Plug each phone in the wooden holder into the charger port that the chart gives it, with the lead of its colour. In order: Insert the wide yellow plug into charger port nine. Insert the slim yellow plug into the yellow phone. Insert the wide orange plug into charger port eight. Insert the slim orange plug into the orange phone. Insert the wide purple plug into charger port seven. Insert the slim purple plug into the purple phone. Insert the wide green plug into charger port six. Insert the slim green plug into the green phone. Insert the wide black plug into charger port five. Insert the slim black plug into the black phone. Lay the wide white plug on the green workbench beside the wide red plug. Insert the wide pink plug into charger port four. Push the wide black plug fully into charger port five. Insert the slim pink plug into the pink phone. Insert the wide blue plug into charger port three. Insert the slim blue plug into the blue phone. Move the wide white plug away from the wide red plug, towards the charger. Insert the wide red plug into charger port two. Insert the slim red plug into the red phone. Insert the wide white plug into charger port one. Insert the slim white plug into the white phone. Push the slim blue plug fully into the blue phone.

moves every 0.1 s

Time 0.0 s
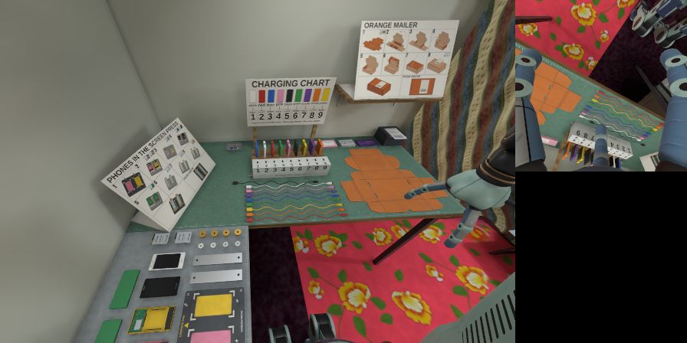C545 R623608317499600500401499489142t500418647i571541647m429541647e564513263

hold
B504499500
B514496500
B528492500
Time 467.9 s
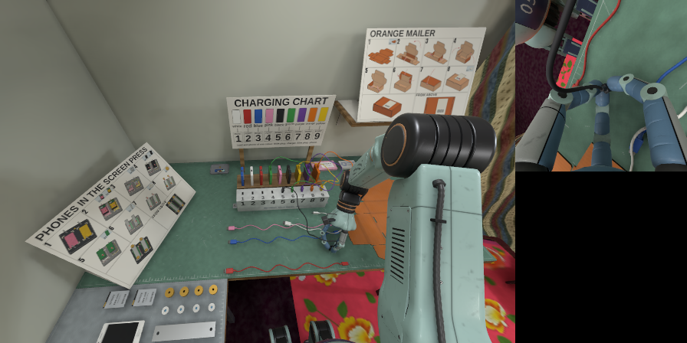C545 R570668320479581445503557582003t500494647i515508646m496504648e567545309

hold
hold
R499501500
hold
hold
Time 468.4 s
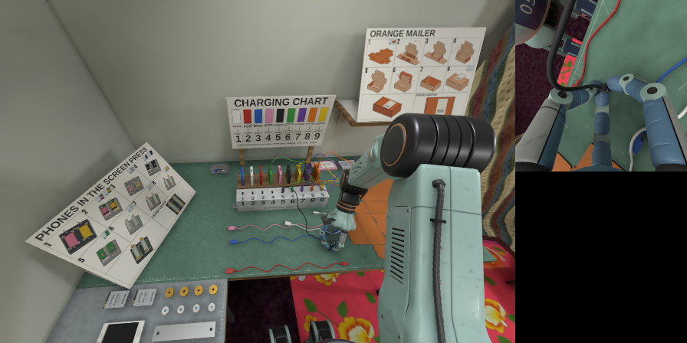C545 R570668320479581445503557582003t500494647i515508646m496504648e567545309

hold
R500500500503500498500
R500500499505500496500
R499500498508500495500i493497497
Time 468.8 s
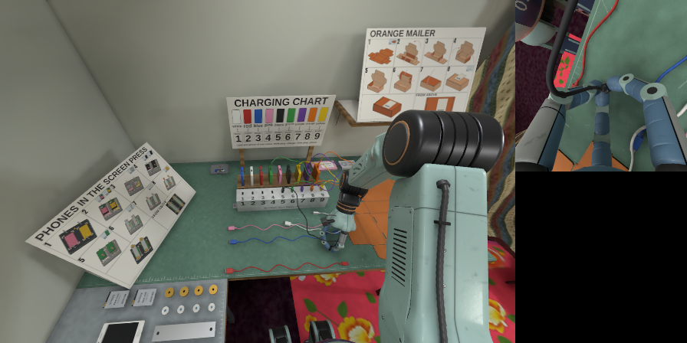C545 R570668320482584449505552585003t500494647i515508645m496504648e566543308

R499500499511500494500
R499500499512500493500
R499499498512500493500
R499499499511500493500
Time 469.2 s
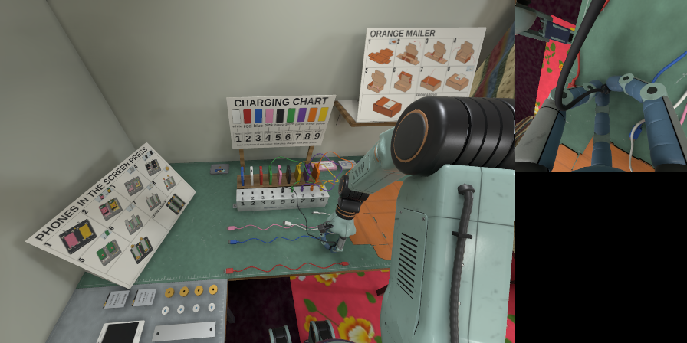C545 R569668320490592463509538592003t500494647i515508645m496504648e563535301

R499500499509500494500
R499500499506500496500
hold
hold
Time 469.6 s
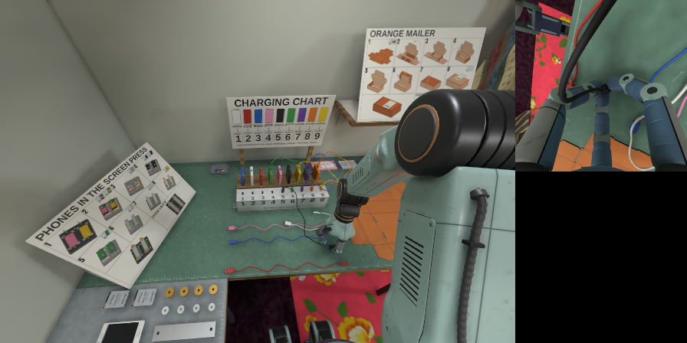C545 R569668320496596472512528595003t500494647i515508645m496504648e560531298

hold
hold
R500498500
R501497500498500500500t500507496i494497497m509493494
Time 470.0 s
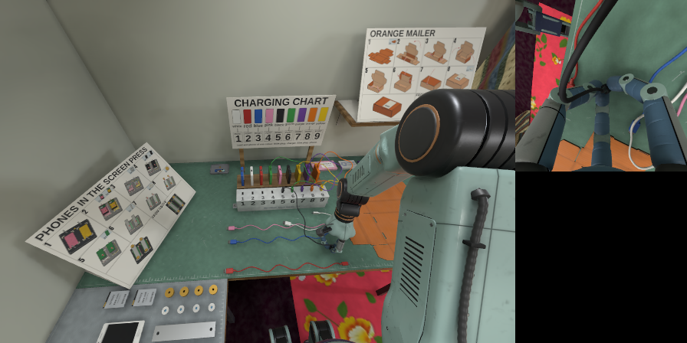C545 R569667320496596471511529595003t500494647i515508645m496504648e560531297

R501498502493501502500t500507497i494498498
R501500503488502505500i495498498m508493495
R502501504485503506500
R503501504484503506500t500506497
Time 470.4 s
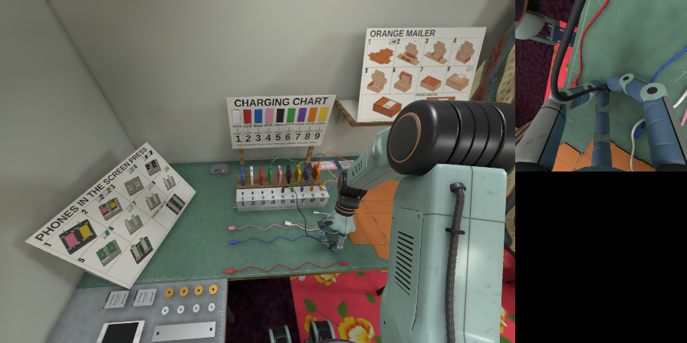C545 R570667321489588455512546588003t500494647i515508646m496504648e563537303

R502501503484503506500
R502501503484503506500
R502501503484503506500
R502502503484503505500
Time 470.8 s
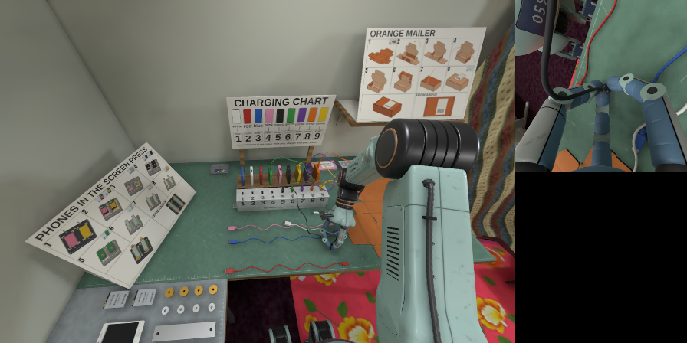C545 R570667322479574436510567574003t500494647i515508646m496504648e567549312

R502502503484503505500
R501502503486502506500
R501502501491501504500
R500503500
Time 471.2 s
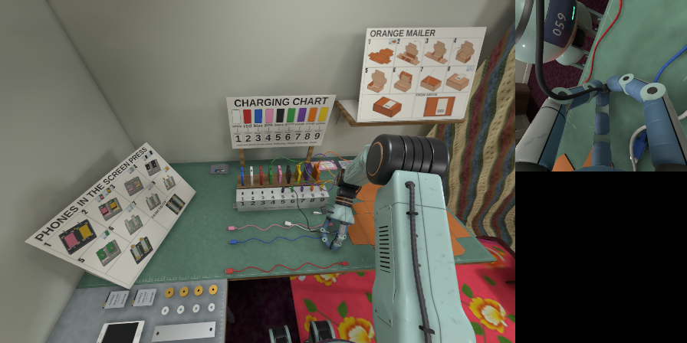C545 R571667322473561425507579561003t500494647i515508646m496504648e571560318

R500502500
R500502500
hold
hold
hold
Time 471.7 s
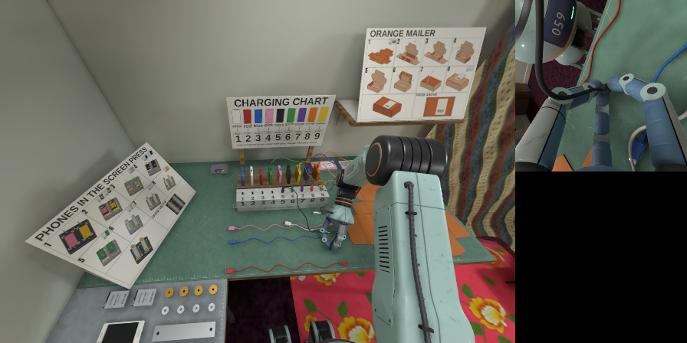C545 R571668322473560425507579561003t500494647i515508646m496504648e571561319

hold
R500501500
hold
hold
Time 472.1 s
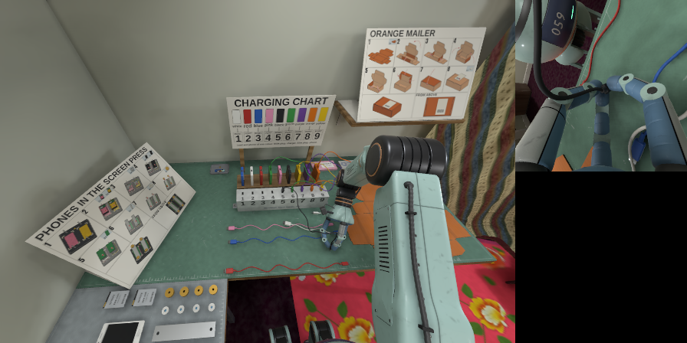C545 R571668322473560425507579561003t500494647i515508646m496504648e571561319

hold
R500501500
hold
hold
R500500499503500498500m508494495
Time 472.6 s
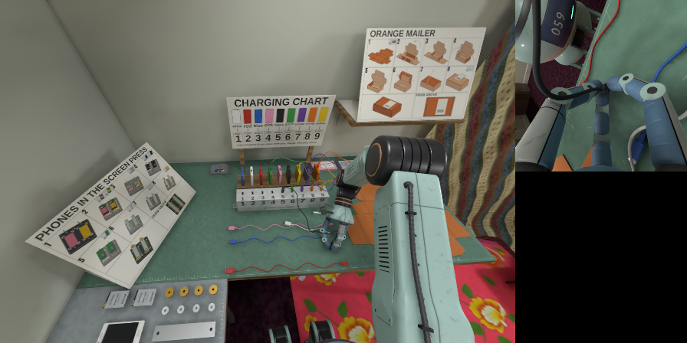C545 R571668322473560425507579561003t500493647i515507646m496504648e571561319

R499500499507500496500
R499499499510500494500
R499499499511500493500
R499499499511500493500
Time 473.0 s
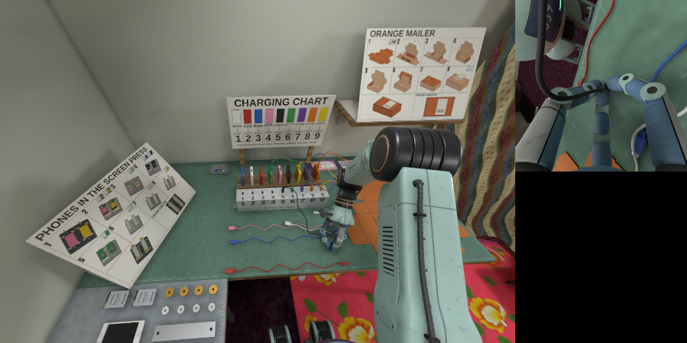C545 R571668322478571434513570570003t500493647i515507645m496504648e568553315

R499499499511500493500
R499499499507500496500
hold
hold
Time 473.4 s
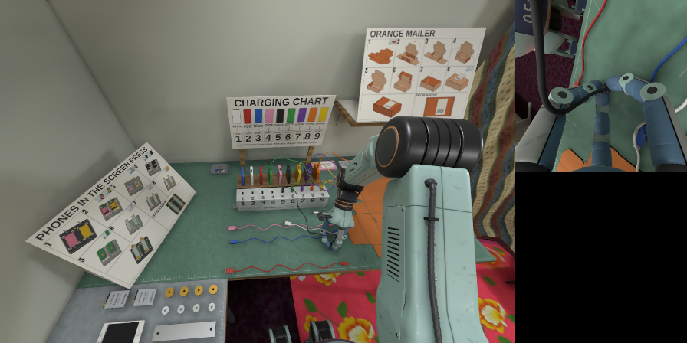C545 R570668322483579441518561577003t500493647i515507645m496504648e566547311

hold
hold
R500496500t500508496i494498498m509493494
R500491500i493497497m510492493
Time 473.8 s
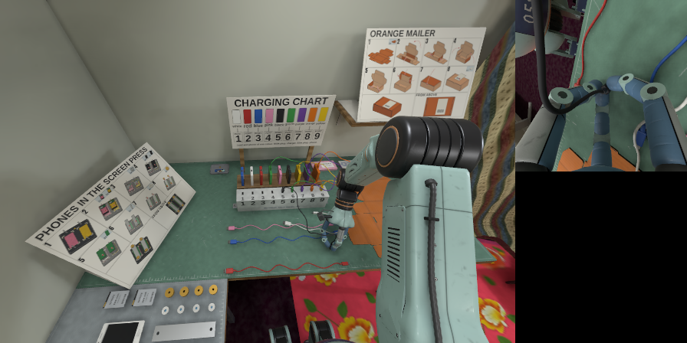C545 R570667322483579441518561577003t500494647i515508646m496504648e566547311

R496485501
R491479502
R484470503501497500500
R477466506502494501500
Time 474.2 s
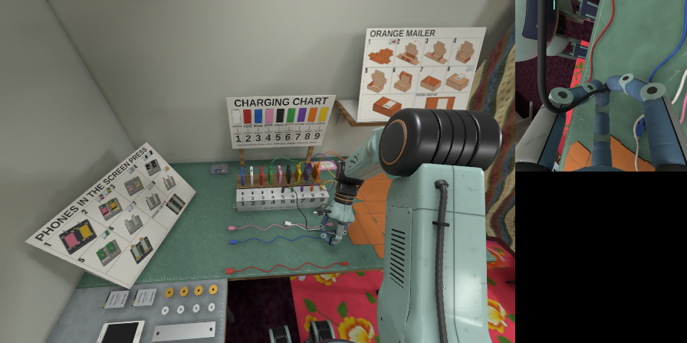C545 R567658323484580442516560578003t500494647i515507645m496504648e563540306

R469470511503491501500
R463480515503490502500
R459487518503489502500
R459491519503489502500
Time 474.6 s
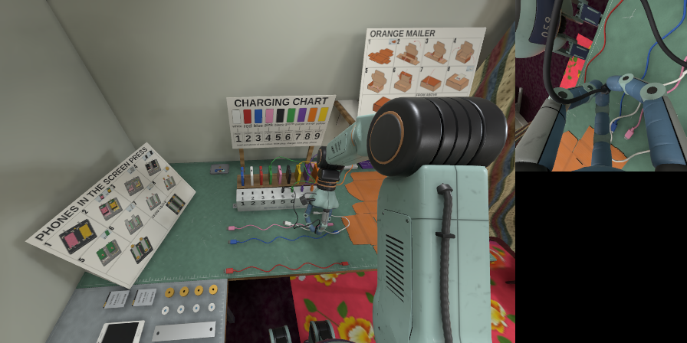C545 R551648329491582444503556583003t500494647i515507645m496504648e553535302

R458492519503489502500
R458492519502489502500
R457492520502489502500
R458492520503489502500
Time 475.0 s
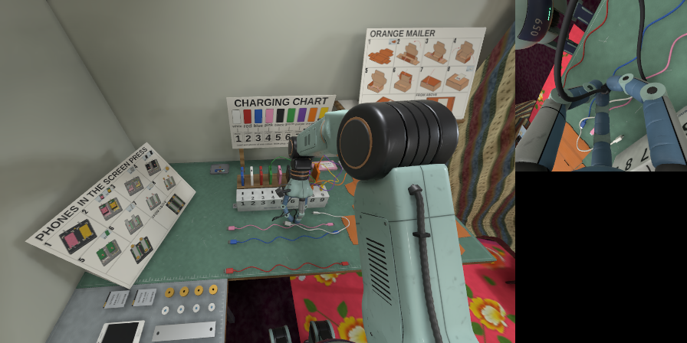C545 R533644338499584446487553584003t500494647i515507645m496504648e544538304

R459492520502489502500
R460494521502489502500
R465499527502491502500
R472504533501493501500
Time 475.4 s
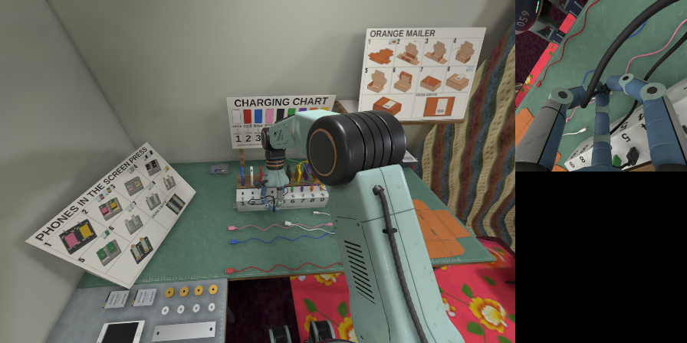C545 R518642346505586449474550582003t500494647i515507645m496504648e534544308

R482508533501496501500
R491510528
R496508520
R497506514500500500500
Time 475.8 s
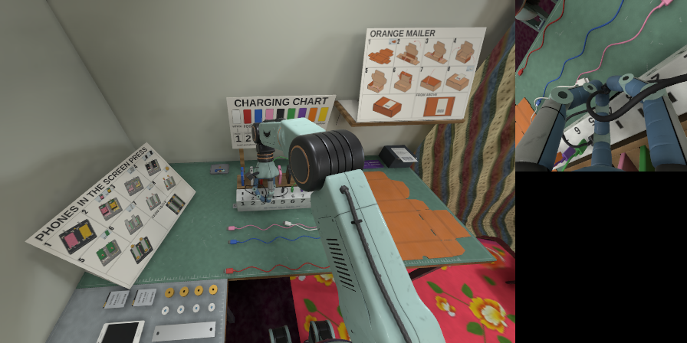C545 R511645360507586450469550581003t500494647i515507645m496504648e530557315

R498503507
hold
hold
R501503501
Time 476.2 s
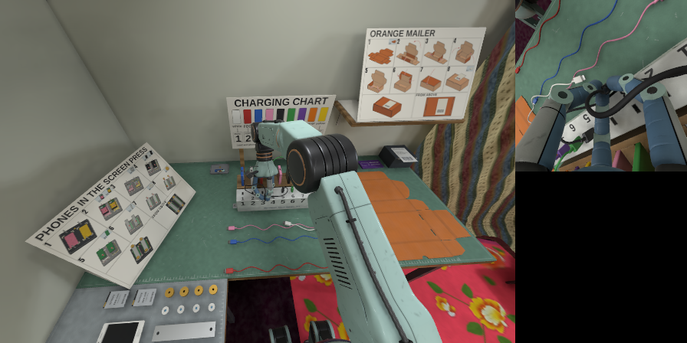C545 R511646362507586450469550581003t500494647i515507645m496504648e530559317

R500506501
R500506501m509493494
R500504501i494498498
R500502502
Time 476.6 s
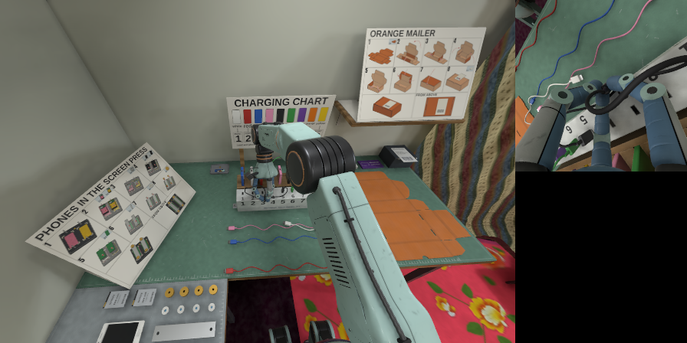C545 R511649363507586450469550581003t500494647i515508646m496504648e530561318

R500500503501500500500t500507496
R500499501506500501500
R500499499511500501500
R500498497515500501500
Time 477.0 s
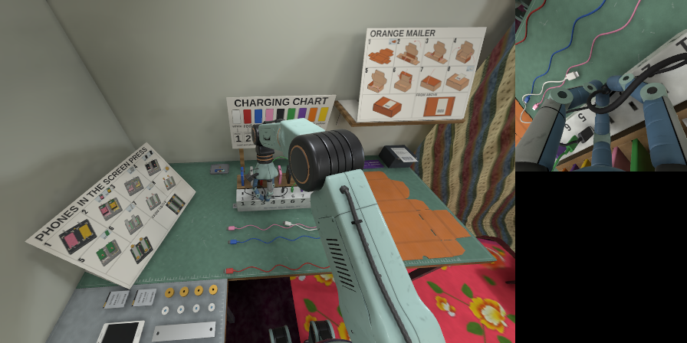C545 R511649363506591460469540586003t500494647i515508646m496505648e530556315

R500499498516500501500
R500499498516500501500
R500499498515500501500t500507497
R500499499510500501500
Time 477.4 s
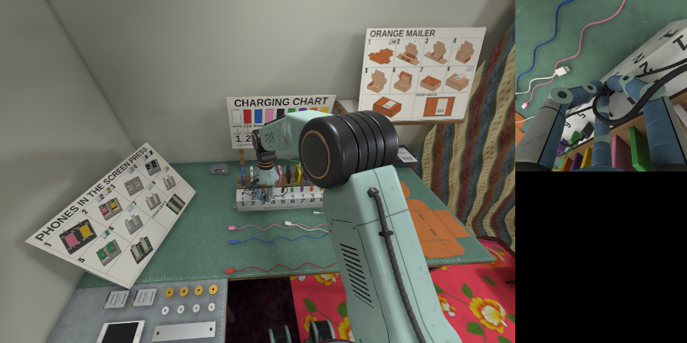C545 R511649363505598479469521593003t500494647i516508646m496505648e532543306

hold
hold
hold
hold
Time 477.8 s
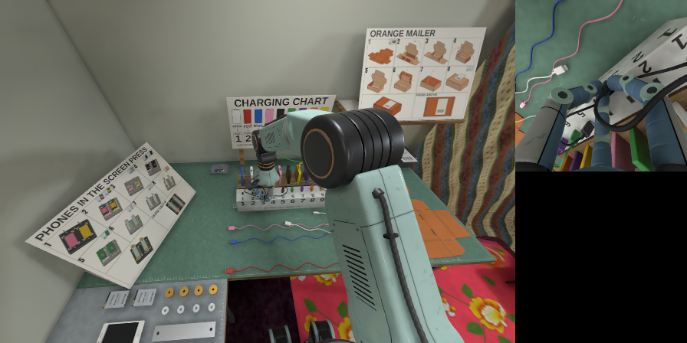C545 R511649363505598482468518593003t500494647i516508646m496505648e532541304

hold
hold
R500500500507500500500
R500500499514500500500
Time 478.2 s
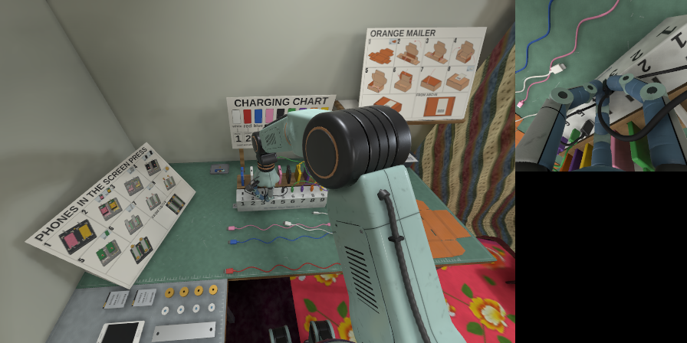C545 R511649363505599486468514594003t500494647i516508646m496505648e532539303

R500500497515500501500
R500500497513500501500
R500500499510500500500
R499500500507500500500
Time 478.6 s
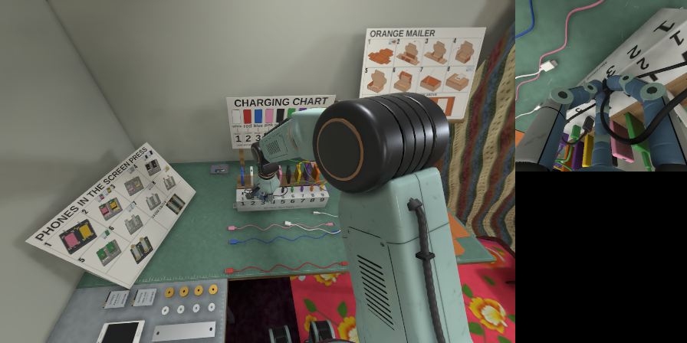C545 R511649363504600507468495595003t500494647i516508646m496505648e533532296

hold
R500500500
hold
hold
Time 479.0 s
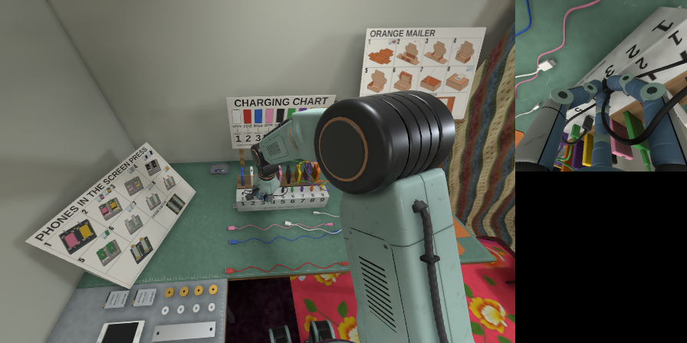C545 R511649363504600508468493595003t500494647i516508646m496505648e534532295

R500500497t500510494i490495495m513490491
R501499493t500514492i485493492m517488487
R503494486i484492492m518487487
R508489479500501500500t500514492
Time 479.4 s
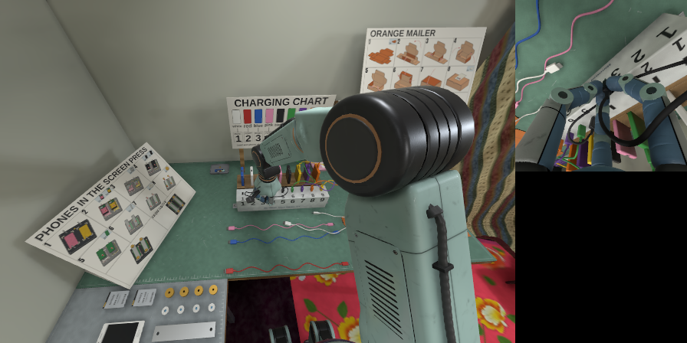C545 R512647358504600509469493595002t500495647i515507645m497505648e534529292

R521486474500503501500i485493492
R534485472499504501500
R543486474499504501500
R546488478499504501500
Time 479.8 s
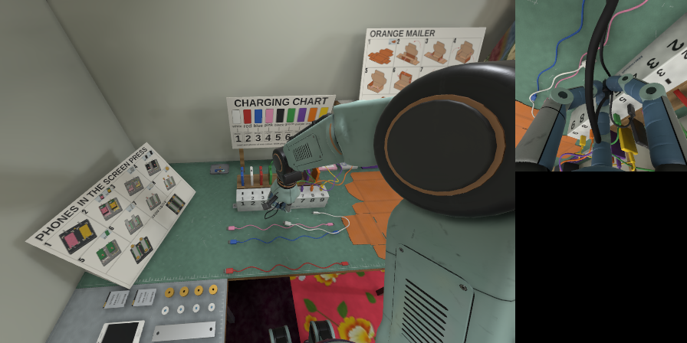C545 R527641347502600508474492596002t500495647i515507646m497505648e542521281

R547489481499505501500
R549488483499505501500
R549487489499504501500
R550486495499504501500
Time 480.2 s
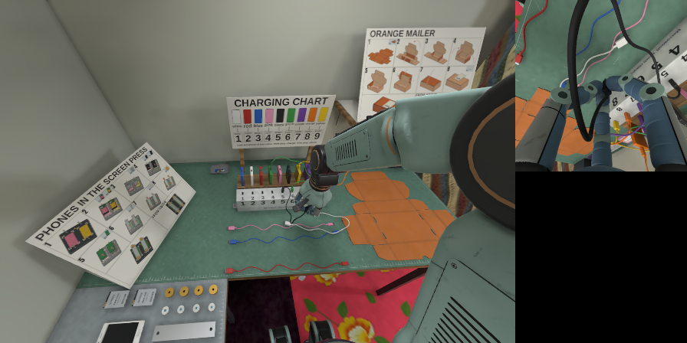C545 R548636340500600508481492598002t500495647i515507646m497505648e550515272

R550486502499505501500
R551485506499505500500
R551485508499504500500
R549485509499504500500
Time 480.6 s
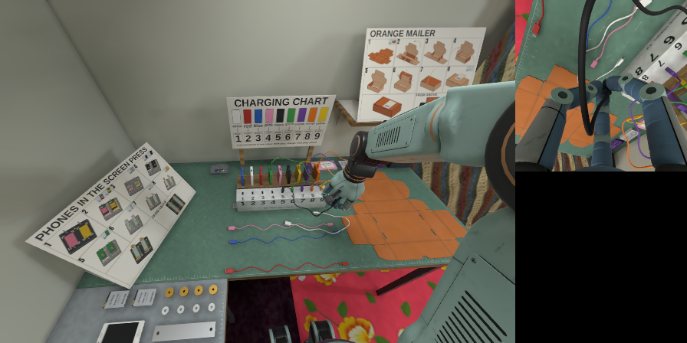C545 R570629342498600507488493599002t500495647i515507645m497505648e554515270

R543487508500503500500
R535490507500502500500
R525492505
R517495503
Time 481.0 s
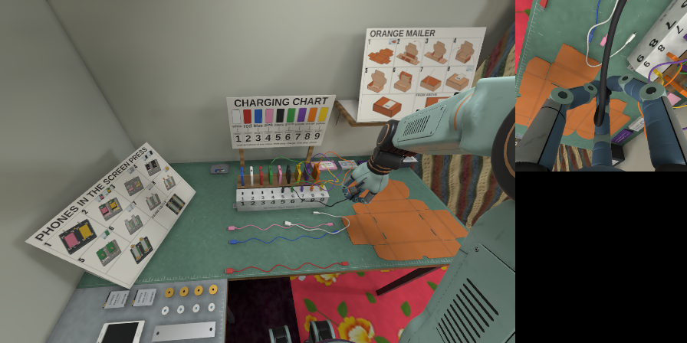C545 R583625345498600507490493599002t500495647i515507646m497505648e558516272

R509498501
hold
R500500500500500499500
hold
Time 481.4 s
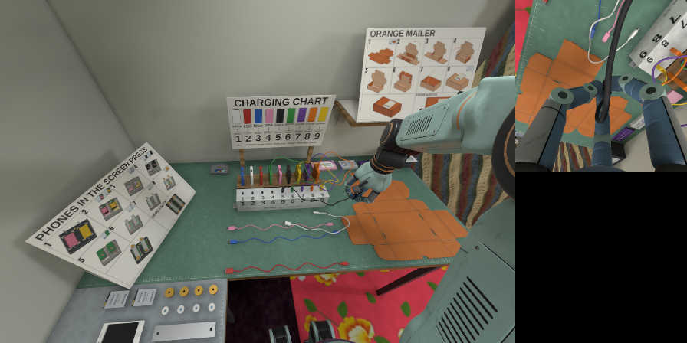C545 R585624345499600507490493599002t500495647i515507646m497505648e559516272

hold
R489500506500498500500m518487486
R478500512500497500500t500515491i484492491
R467501518500495500500
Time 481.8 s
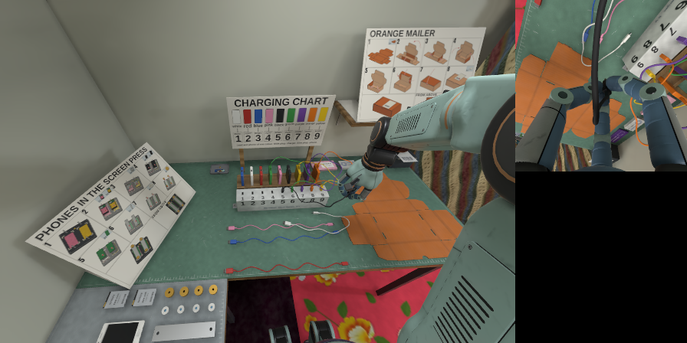C545 R578625349499600506487493599002t500495647i515507645m497505648e558516273

R460501522500493500500m519486485
R456501523500492500500
R454502522500492501500
R454502520500491501500
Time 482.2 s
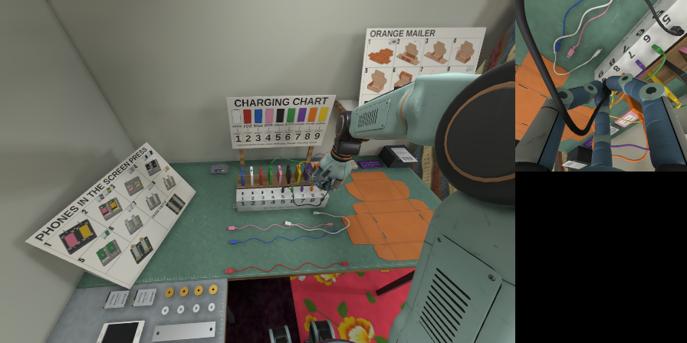C545 R559625358498600506475494597002t500495647i515507645m497505648e554519279

R456503520501492501500
R459504524501493501500
R462505530500493501500
R473506538
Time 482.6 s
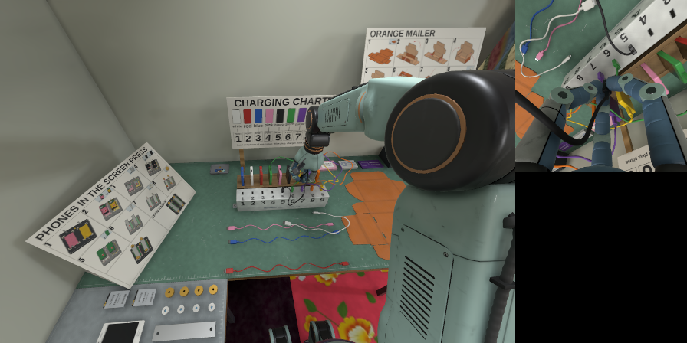C545 R544627368498600505466494594002t500495647i515507645m497505648e549524288

R482507544
R490507544
R496507540501500500500
R500508534
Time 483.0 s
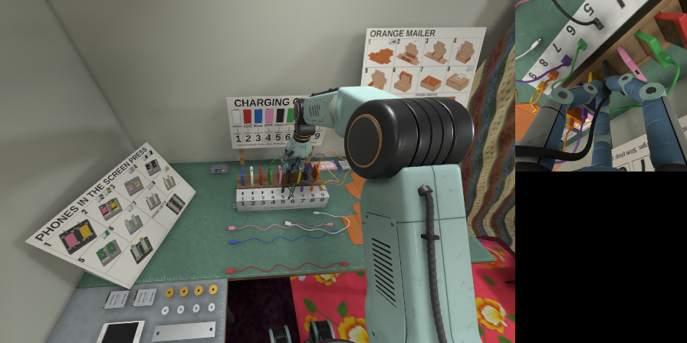C545 R538630388498600505465494593002t500495647i515507645m497505648e547536302

R502508527
R503506521
R502505515
R501503508
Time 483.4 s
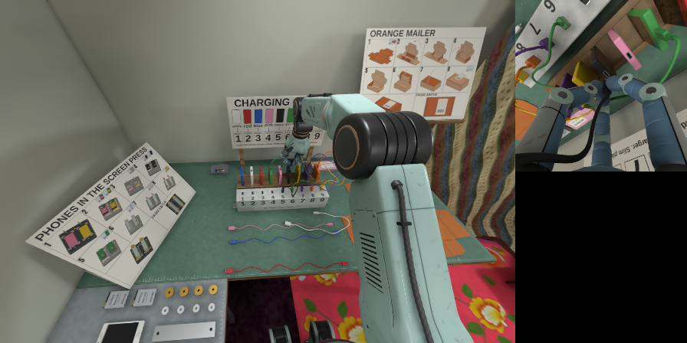C545 R539633397497600505465494593002t500495647i515507645m497505648e547544310

hold
hold
hold
R499503500499497498500
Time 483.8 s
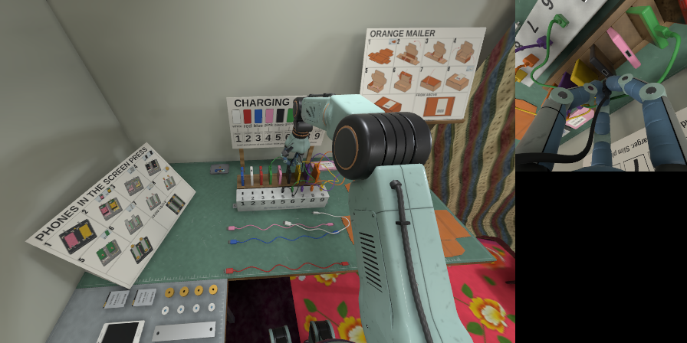C545 R539633397498600506464494593002t500495647i515507645m497505648e547545310

R499505501497494496500
R498506501496493495500
R498507501496494496500
R500506500498496497500
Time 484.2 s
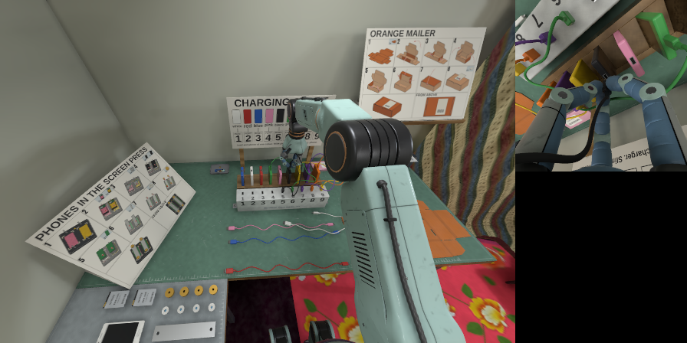C545 R539635397503600501456501590002t500495647i515507645m497505648e545549313

R500505500
R500504500
R500503500
R500503500
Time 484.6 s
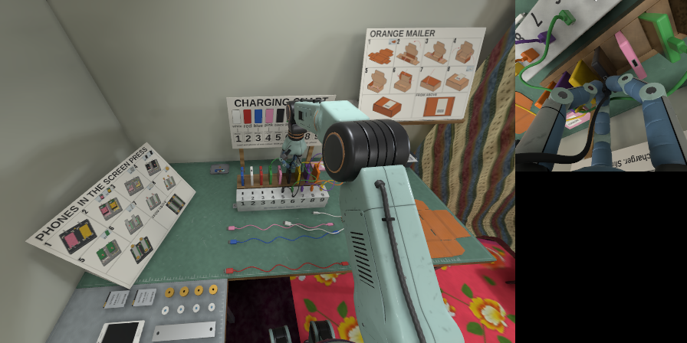C545 R539637397504600501455501589002t500495647i515507645m497505647e544550314

R500503500
R500503500
hold
hold
R500500500
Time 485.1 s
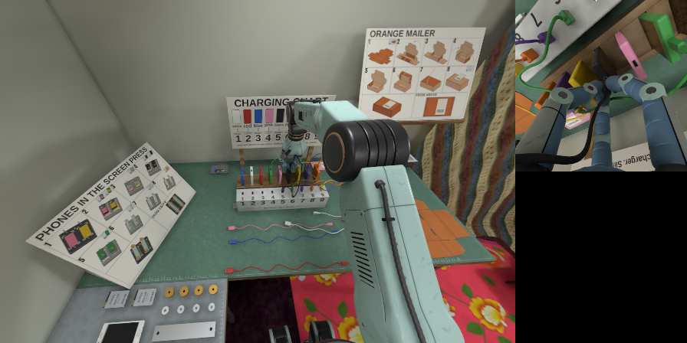C545 R539637397504600501455501589002t500495647i515507645m497505647e544550314

R500498500
R500498500
hold
R499499499
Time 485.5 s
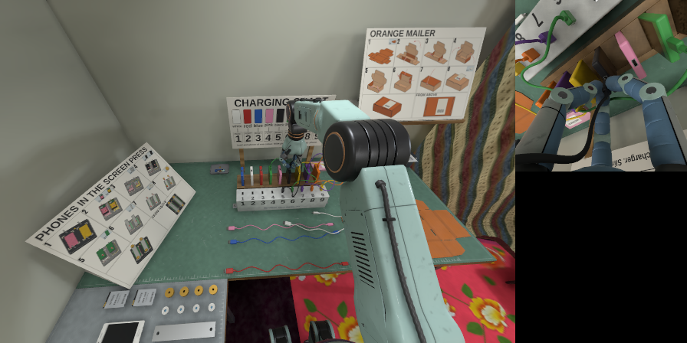C545 R539636397504600501455501589002t500495647i515507645m497505647e544549314

hold
R500500500
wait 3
R500501500
R500502500
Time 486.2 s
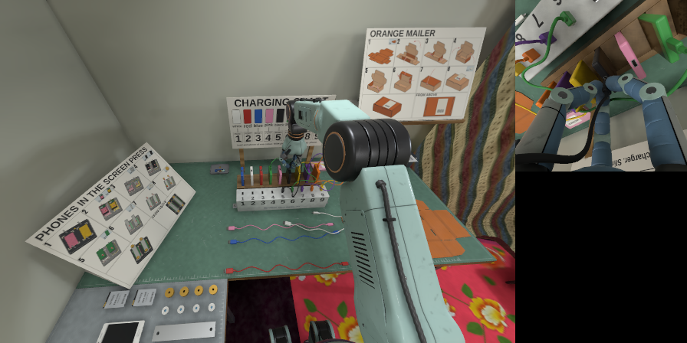C545 R539636397504600501455501589002t500495647i515507645m497505647e544549314

R500503500
R500503500
R500503500
R500503500
hold
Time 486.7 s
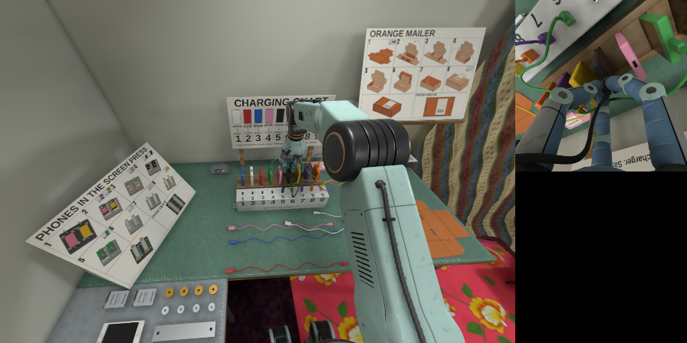C545 R539637397504600501455501589002t500495647i515507645m497505647e544549314

hold
R500499500
R500496500
R499495500
